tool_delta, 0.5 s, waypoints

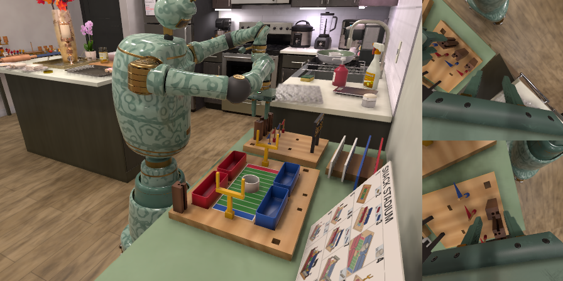R 213 421 1203, 0 100 0, -83 0 56, 48. L 219 300 1393, -1 100 0, -7 0 100, 45. Base. Camera 566, 0 41 91, 100 0 0

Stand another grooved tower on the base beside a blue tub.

R499501538500500502500 L500500500500500500500 B500500500
